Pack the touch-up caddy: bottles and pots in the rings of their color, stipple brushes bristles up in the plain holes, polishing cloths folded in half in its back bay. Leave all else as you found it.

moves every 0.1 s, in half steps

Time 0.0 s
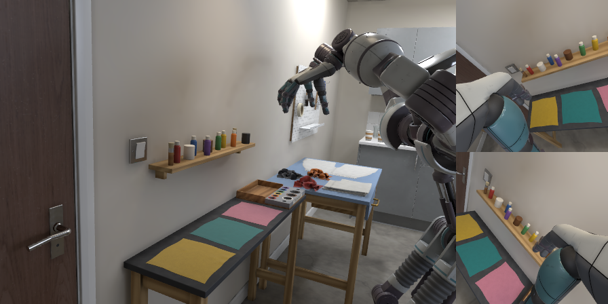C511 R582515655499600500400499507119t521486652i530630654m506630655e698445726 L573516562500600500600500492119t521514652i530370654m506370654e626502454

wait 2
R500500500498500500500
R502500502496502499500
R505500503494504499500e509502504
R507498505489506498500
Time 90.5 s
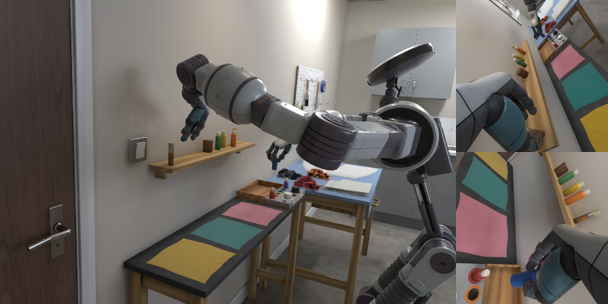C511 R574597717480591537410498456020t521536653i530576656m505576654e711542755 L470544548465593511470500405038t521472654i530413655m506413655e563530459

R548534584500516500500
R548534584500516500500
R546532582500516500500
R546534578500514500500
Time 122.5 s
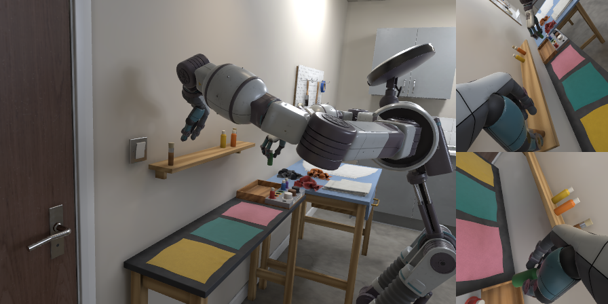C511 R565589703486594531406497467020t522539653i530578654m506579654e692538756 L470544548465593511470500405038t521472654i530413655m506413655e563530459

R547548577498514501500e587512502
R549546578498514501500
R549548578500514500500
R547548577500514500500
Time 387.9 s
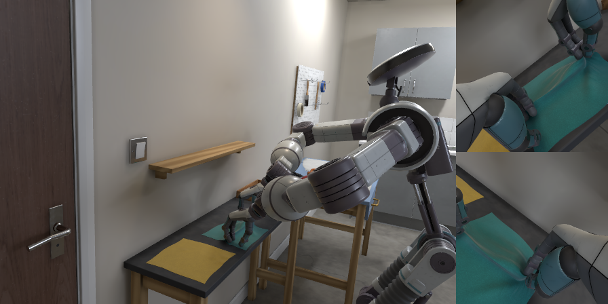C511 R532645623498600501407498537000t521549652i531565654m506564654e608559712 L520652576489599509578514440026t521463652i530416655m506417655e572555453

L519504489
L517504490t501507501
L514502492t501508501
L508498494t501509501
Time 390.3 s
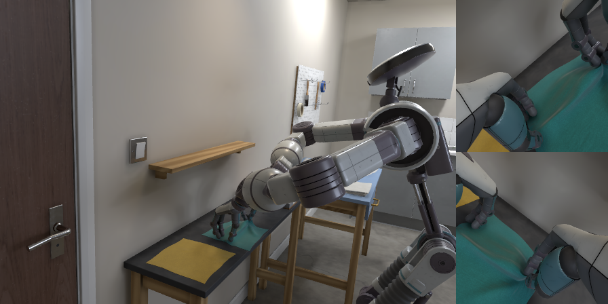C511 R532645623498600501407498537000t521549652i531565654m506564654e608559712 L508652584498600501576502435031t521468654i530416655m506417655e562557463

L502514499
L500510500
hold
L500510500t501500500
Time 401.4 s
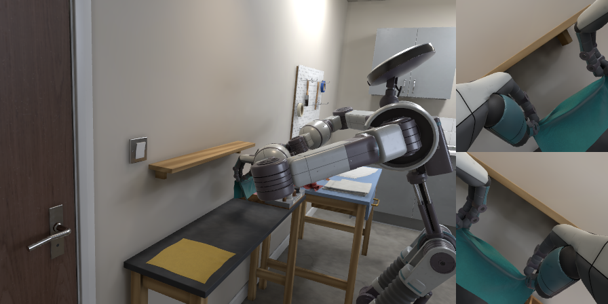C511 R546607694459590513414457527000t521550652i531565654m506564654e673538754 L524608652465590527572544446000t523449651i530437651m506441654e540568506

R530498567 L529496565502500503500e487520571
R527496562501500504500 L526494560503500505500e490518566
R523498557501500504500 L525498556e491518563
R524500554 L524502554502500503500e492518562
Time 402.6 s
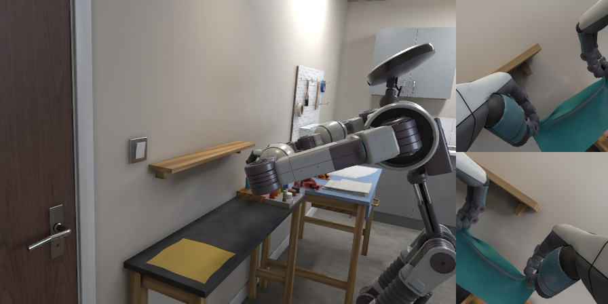C511 R562607732453587515417451526000t521550652i531565654m506564654e712538755 L541607690461587530569549447000t523449651i530437651m506441654e538578549

R540502587 L537502587e513512594
R539502585501502504500 L539502585502500503500e516512592
R536502582 L535502580e519510585
R531500574502500503500 L532500573502500503500e522506575
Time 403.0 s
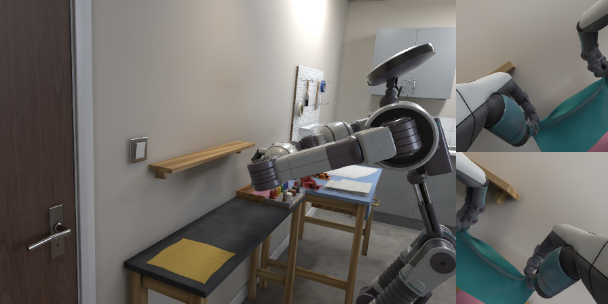C511 R571607750451586516418449527000t521550652i531565654m506564654e725538753 L548607708459586531568551448000t523449651i530437651m506441654e541580568

R528502566 L526502565502500503500e520504567
R520504559501500502500 L520504559e519506558
R513508560501500504500 L512508555502500503500e519508550
R496512557502500506500 L497512554503502505500e516506540
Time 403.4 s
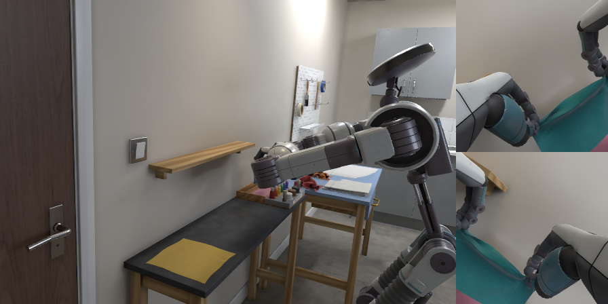C511 R574608763449584516420446525000t521550652i531565654m506564654e731539752 L552608720457585532567553448000t523449651i530437651m506441654e546581581

R483520549502500506500 L482520547506502505500e514506530
R466524539503500508500 L466526539506500505500e510508517
R458528530503502508500 L458528530507500507500e509508509
R457526523503502508500 L455526523506500508500
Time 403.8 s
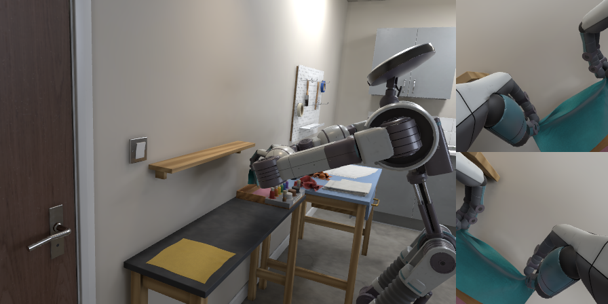C511 R567613771445582518422442525000t521550652i531565654m506564654e725541753 L545613728454581535565558451000t523449651i530436651m506441654e548583585

R461522521503500508500 L458524517505500507500
R470518516502500506500 L468520513503500505500
R475514513501500504500 L475514513
R481510508 L483508510504502502500
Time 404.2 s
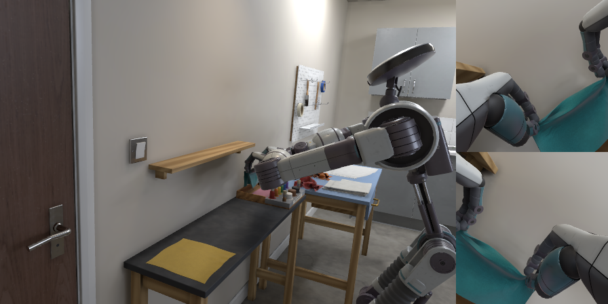C511 R561617774442579518424439524000t521550652i531565654m506564654e718546754 L539617731452579537563561452000t523449651i530436651m506441654e550584586

R489506505502500503500 L488506504
R495504503 L494506499501500502500e497496500
R497500500
hold
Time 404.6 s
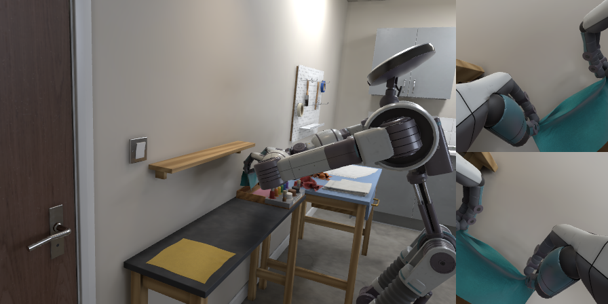C511 R560618775441578519425438524000t521550652i531565654m506564654e717547754 L538618732451579538562562452000t523449651i530436651m506441654e549584586

hold
hold
hold
hold
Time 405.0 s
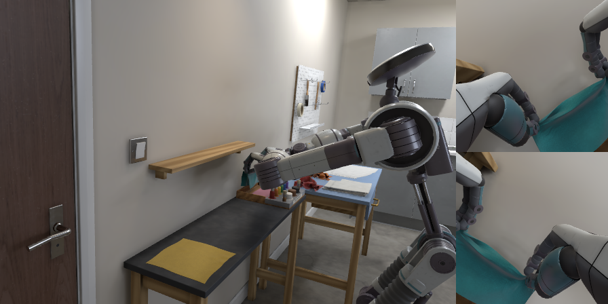C511 R560618775441578519425438524000t521550652i531565654m506564654e717547754 L538618732451579538562562452000t523449651i530436651m506441654e549584586

hold
hold
hold
hold
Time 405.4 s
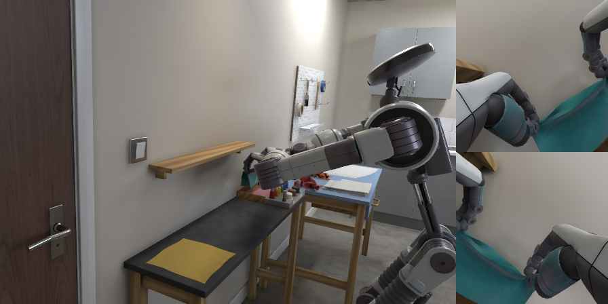C511 R560618775441578519425438524000t521550652i531565654m506564654e717547754 L538618732451579538562562452000t523449651i530436651m506441654e549584586

hold
hold
hold
hold
R498506501 L492508503505500507500
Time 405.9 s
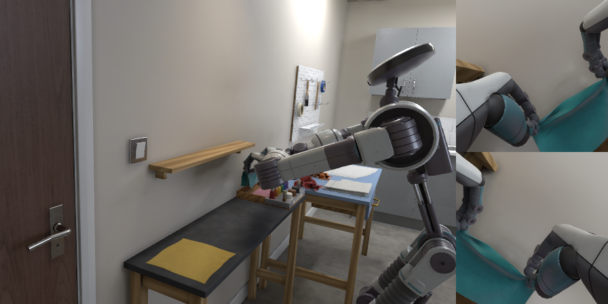C511 R560618775441578519425438524000t521550652i531565654m506564654e717547754 L538618732451578538562562452000t523449651i530436651m506441654e549584586

R498514501501500504500 L489516505508500511500
R497520502 L487522506509500513500
R497518502501500504500e493510500 L490520507508500511500
R497516502 L492520503506500508500
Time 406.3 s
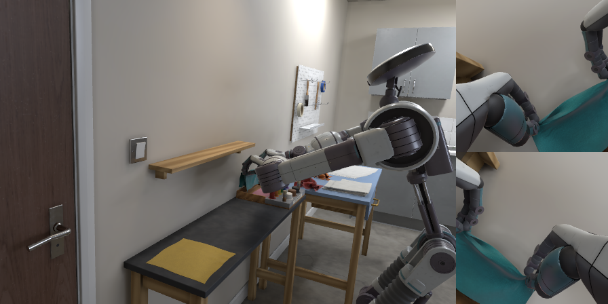C511 R559621775439577519427436523000t521550652i531565654m506564654e716550754 L535621733445572542557570456000t523449651i530436651m506441654e551588586

R500518500 L496520501503500505500
R500518500 L497518500
R502518499500500497500 L500520500
R503518500499500496500 L500522500499500498500e503502500
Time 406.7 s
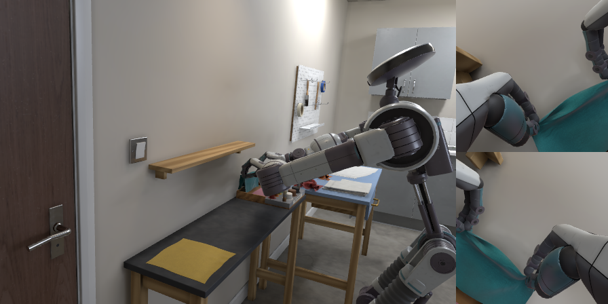C511 R559625775440577519426437523000t521550652i531565654m506564654e714551754 L535625733444571543556571457000t523449651i530436651m506441654e553590586

R503518500498500494500 L502520499497500495500
R508518497497500490500 L507514495493500490500
R511516492495500486500 L516514491490500485500
R519512489494500482500 L523510488486500480500
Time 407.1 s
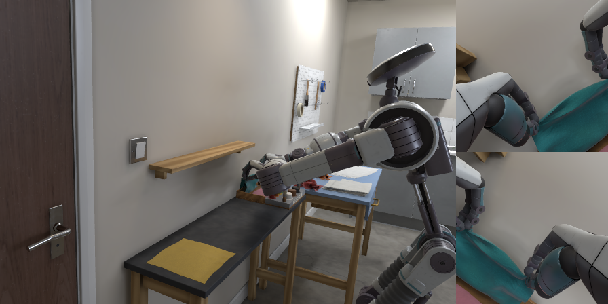C511 R561629774446582517422443525000t521550652i531565654m506564654e714550754 L537629732449577539561564453000t523449651i530436651m506441654e553590586

R525514487493500480500 L530512486483500476500e494488502
R527516486494500477500 L531514485481500474500e492486503
R527518486493500476500 L531516485480500475500
R527520486493500473500 L531520485479500473500
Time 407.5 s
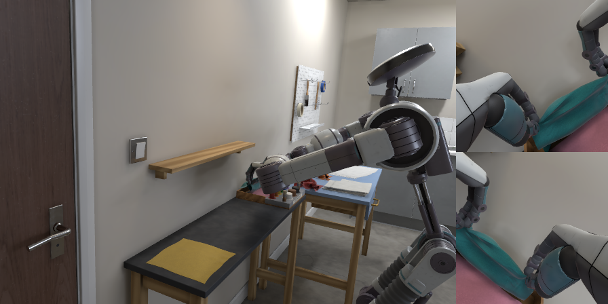C511 R567633771459590513414457527000t521550652i531565654m506564654e713542755 L544633729464589528571545446000t523449651i530436651m506441654e552589586

R528520485492500471500e478450503 L531518485480500472500
R528522485492500471500e480456502 L533522484481500474500
R528524485491500474500e477460502 L533524484481500477500
R525524487491502474500e474460501 L530524486481500477500
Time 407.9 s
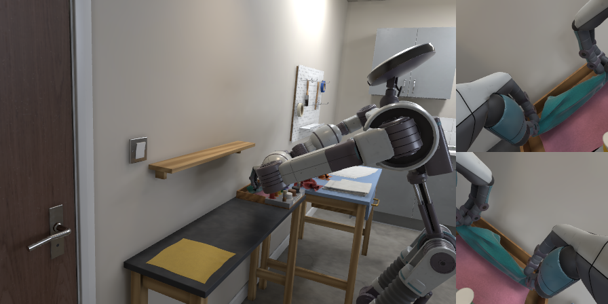C511 R574638767477597507408476529000t521550652i531565654m506564654e709533756 L551638725481597515577524441000t523449651i530436651m506441654e552588588

R522522489493502476500e471464501 L526522489484500477500
R517520490494500477500e468468500 L520518490487500482500
R514518492494500482500e473472500 L516516491490500485500
R507506495497500490500e480480500 L508506497494500492500
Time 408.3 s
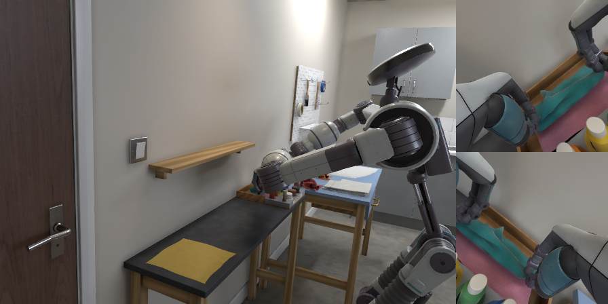C511 R578642765490599503405490531000t521550652i531565654m506564654e704527756 L556642722493600506579510439000t523449651i530436651m506441654e553588589

Re490490500
hold
R498498501499500498500
hold
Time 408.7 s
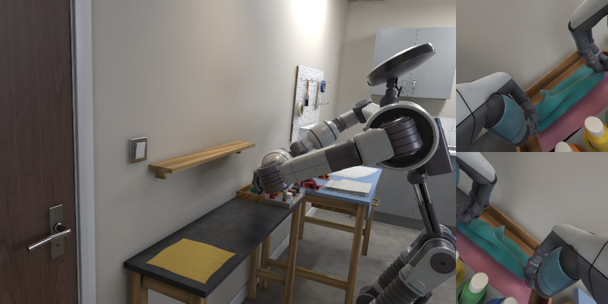C511 R578642765492600503405491530000t521550652i531565654m506564654e702526756 L556642723493600506579509439000t523449651i530436651m506441654e553588589

hold
hold
hold
hold
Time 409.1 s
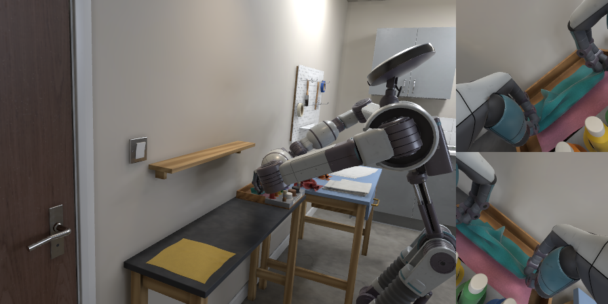C511 R578642765492600503405492530000t521550652i531565654m506564654e702525756 L556642722493600506579509439000t523449651i530436651m506441654e553588589

hold
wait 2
R502500499t504523491i498485493m501494496e510512500 L502500499t502482492i499508497m501506496
Rt502509496i499497497m500503498e513516501 Lt500495497i500499500m500495499
R504500499t501491500i499511500m500514500 L503500498t499511501i500487502m500486500
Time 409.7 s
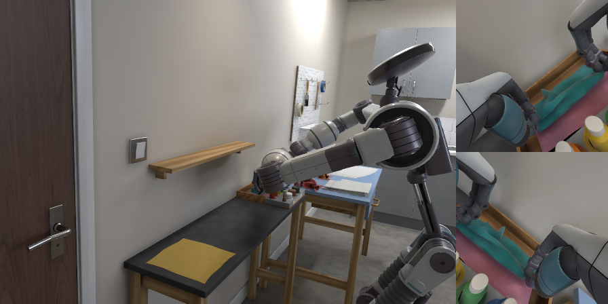C511 R578642765492600503405492531000t520551652i530566654m506566654e703527756 L556642722493600506579509439000t523449651i529435652m506440653e553588589

Rt501482502i500517501m500516501e510512500 L503502498t498518502i500482503m499479501
R500498500t501479503i499517501m500515502 Lm500481502
R502500499t500488502i500509501m500507501e510514500 Lt500510502i500492501
Rt500497500i500502500e510514500 L502500499
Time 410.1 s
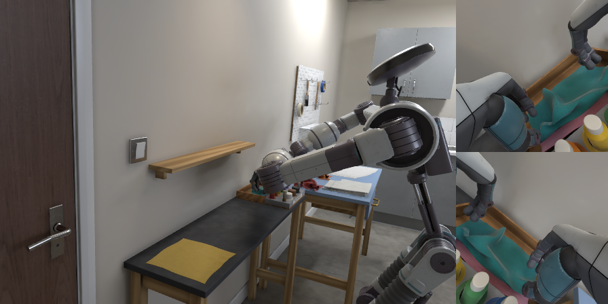C511 R578642765492600503405492530031t521532654i530584655m506583655e705529756 L556642722493600506579509439027t521466653i529418655m506418655e553589589

R500498500 L500496500
R498490501501500502500e514508500 L498488501
R498482501e519508499 L498482501
R498476501500500503500e519510499 L498476501501500502500
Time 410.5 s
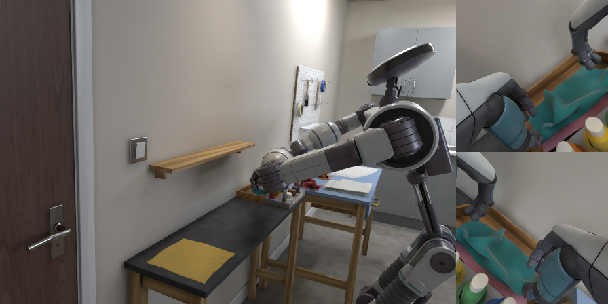C511 R579640765492600503405491531029t521534653i530583655m506583655e708531756 L556640722493600506579509439029t521467654i530417654m506417655e553588589

R494470502501500504500e519510499 L497470502
R496474501e519512499 L497474502502500503500
R494474502501500504500e516510498 L495472503
R497476502502500506500e520508498 L495476503502500503500
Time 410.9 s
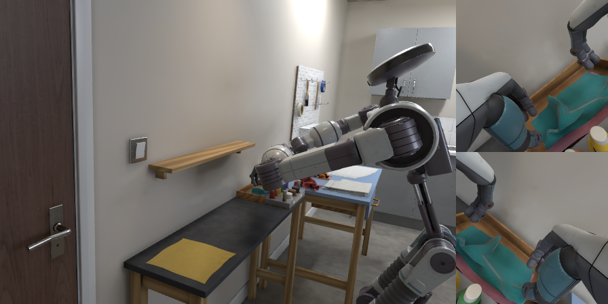C511 R577634765489599503405488531029t521534653i530583655m506583655e711533756 L555634723491599508579512440029t521467654i530417654m506417655e551585589

R500482503e516508498 L496482501502500503500
L498488501
hold
R497500500
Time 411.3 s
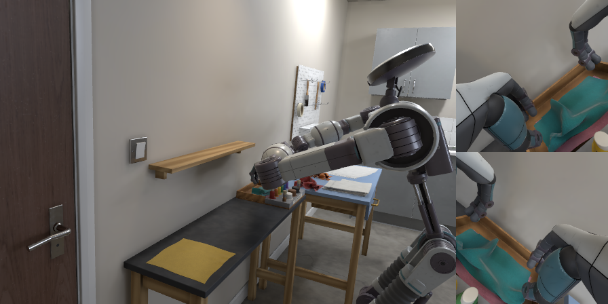C511 R577632766487599504406487530029t521534653i530583655m506583655e713534755 L555631723489599509579514440029t521467654i530417654m506417655e551584589

hold
R500500500501500502500
hold
R495504503499496498500t500503500i500496500m500496500 L499506508t500495500i500503500m500504500
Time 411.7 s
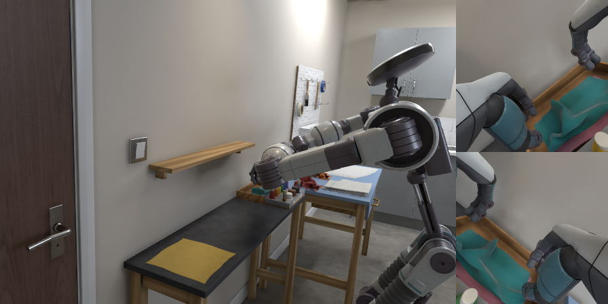C511 R577632766487599505406486530029t521534653i530583655m506583655e714534755 L555632723489599509579514440029t521467654i530417654m506417655e551584589

R484514509498490494500t500505500i500494500m500495500e475504503 L492514523497500495500t500493500i500504500m500505500
R478522513498488494500m500495500e461506503 L487522534493500493500i500504500m500505500
R478528513497488492500t500504500i500495500m500495500e458502503 L484526536493500490500t500496500i500504500m500504500
R480524514498488494500t500499500i500499500m500499500e462498502 L488526531494500492500t500499499i501500500m500501499
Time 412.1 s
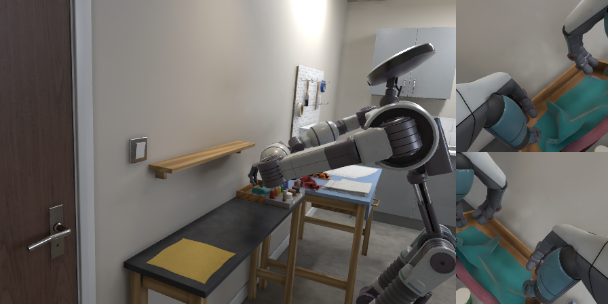C511 R573635768491600502403490523019t522538653i530577655m506577655e707534756 L553635729494600505579508439017t522460654i530422654m506423655e554584595

R486528508500488493500t500506499i500495499m500497499e467510502 L491530521494500492500t500494498i500503499m500502499
R491530504500488493500t499500500i500499500m500499500e471516501 L494528516493500490500t499500500i500501500m500501500
R493530505499488491500t500501500i500498500m500499500 L493528515492500489500t500499500i499500500m499500500
R496536505499488491500t501506498i500495498m500497499 L497536510492500489500t501494498i500504499m500502499
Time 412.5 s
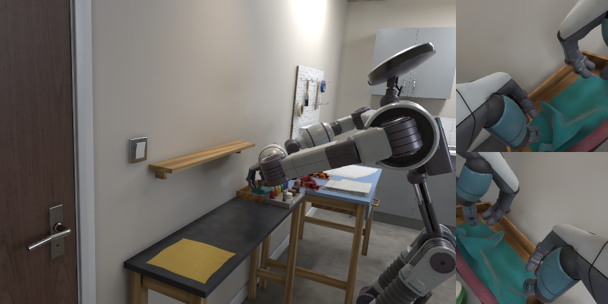C511 R572642769496600501401496515015t521540653i530574655m506575655e700536756 L552641732501600499579498439014t521458653i530423654m506424654e558584601

R497536502498490494500t500501501i500501500m499500500 L496536508493500490500t502486495i500509497m500505498e507498517
R498532501499494496500t500500501 L496530505495500493500t501487496e499486513
R500528500m500501500 L498524501498500497500t500493498i500505499m500503499e497482510
R500522500 L500516500499500498500t500498500i500501500e498488504
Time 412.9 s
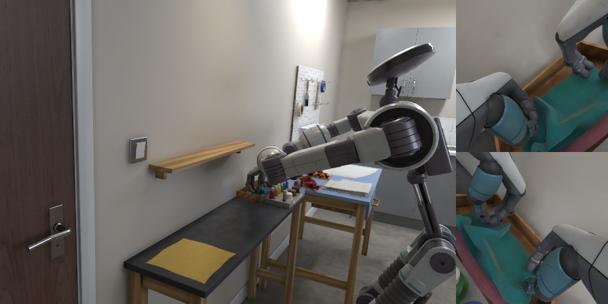C511 R571648769500600500400500510013t521541653i530575655m505575654e696539756 L551648733506600495579492439000t523446649i530430652m506429652e558582604

R501516502 L499512498t499513504i500495503m500496502
R501510502
R500504500t500499500
Rm500501501 Li500498500
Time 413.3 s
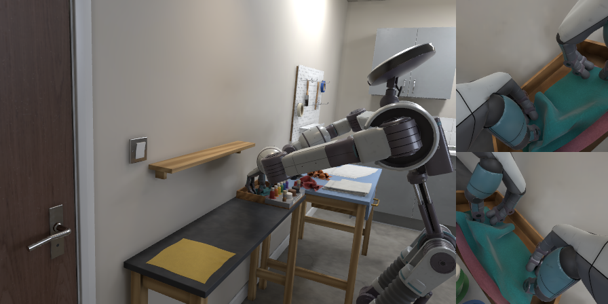C511 R571650769500600500400500510014t522541653i530575655m506575654e695540756 L551649733507600495579491439012t522458653i530426655m506425654e558582604

hold
Li500498500
hold
R500506500 L498502501
R500508500
L499502498
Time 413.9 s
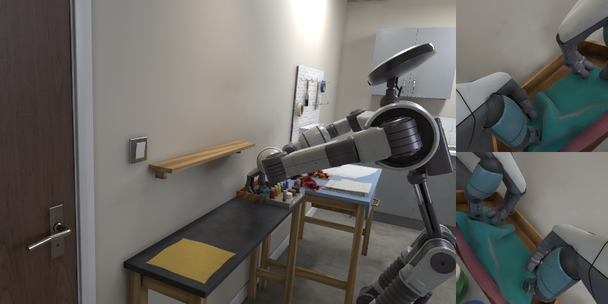C511 R571650769500600500400500510014t521541653i530575655m506575654e695540756 L551649733507600495579491439014t522459653i530425654m506425654e558582604

L497502495
Rm500502501 L493504493
L493502493
L491502491
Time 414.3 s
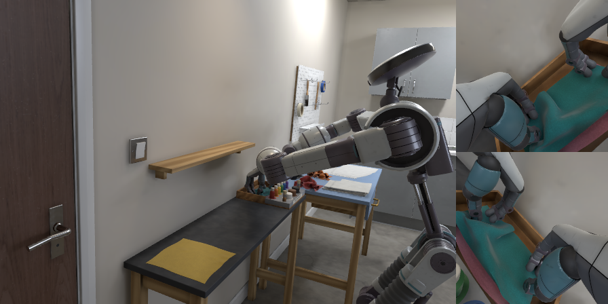C511 R571650769500600500400500510014t521541653i530575655m506575654e695540756 L550650732507600495579492439014t522459653i530425654m506425654e558582603

L490502490i501499501m499499501
L489502488
L488502487
L487502485m500499500
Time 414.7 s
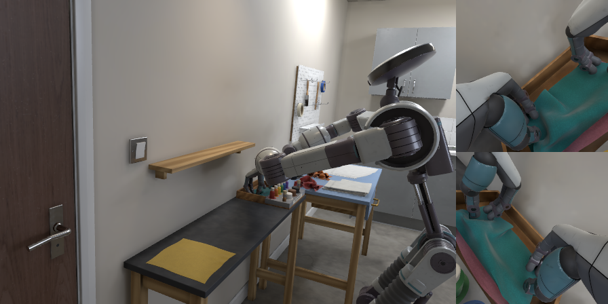C511 R571650769500600500400500510014t521541653i530575655m506575654e695540756 L548649729506600495579492439014t522459653i531424655m505425655e556583600

L487504485
L491504491i499500500
Rm499502501
Rm499503501 Li499500499
hold
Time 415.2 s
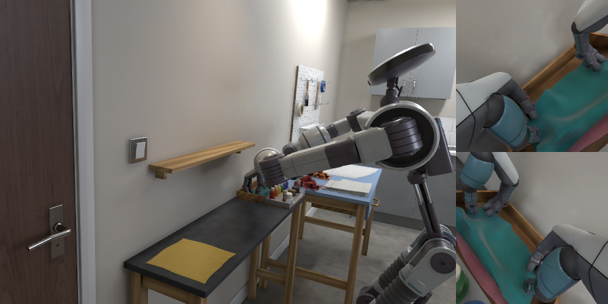C511 R571650769500600500400500510014t521541653i530575655m505575654e695540756 L547650727507600495579492439014t522459653i530425655m505425654e555583598

R501506502t500497500i500502500m500505501 L498502501t500502500i500498499m501497500
R500498500t500493500i500507500m500509501 L498496501t500505500i500493500m501493500
R500488500t500489499i500509500m500512500 L498488501t500508500i500490500m501489500
R500472497500504503500t500489500i500507500m500511500 L500474497502500503500t500506500i500490500m500490501e490484493
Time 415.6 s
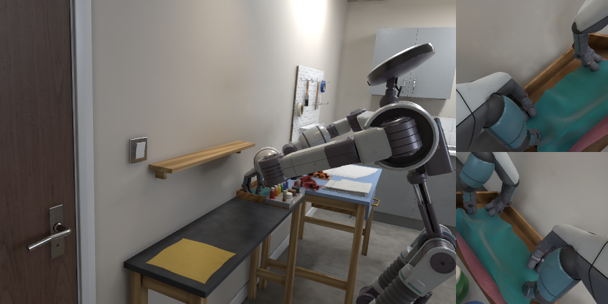C511 R571649769500600500401500510030t521533653i530582655m505585655e695539756 L547648728507600495579492439028t522465653i530417654m506416654e555583598

R502458496501508504500t500494500i500503500m501505500 L505460494505500507500i500497500m500497500e484482484
R505446494501512504500t500500501m501498500 L509450489507500510500m499501500e480482480
R506446491501514504500t500503500i500499500m500496500 L512450486510500510500i500503501m499503500e481486477
R505448489500514507500m500496500 L511450485508500511500
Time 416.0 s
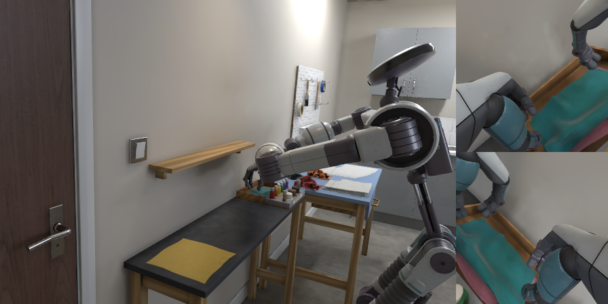C511 R572638768496600501402496519032t521532653i530583655m506585655e701536756 L548638725499600501579501439030t521467653i530416655m506416654e551579594

R504454485501514509500t500502500 L512454482507500510500m500501500
R506458484501514509500 L514458478507500510500
R504460482501514509500 L511462477508500511500
R503474488 L508476484
